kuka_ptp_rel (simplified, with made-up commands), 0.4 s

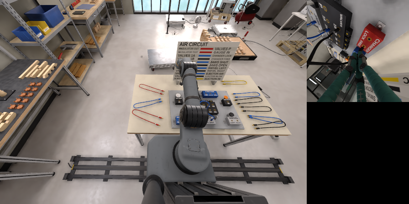R joints 7 -3 77 50 -67 88 10, 633 -238 96, -25 -62 -74, 24 70 -67, 6. Torso joints 852. Base. Head 0 57. Camera 9 169 841, 54 0 -84, 0 -100 0

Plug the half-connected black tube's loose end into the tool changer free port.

PTP_REL {A1 -0.03, A2 0.03, A3 0.62, A4 -0.45, A5 0.03, A6 -0.16, A7 0.18}
GRIP(0.0)
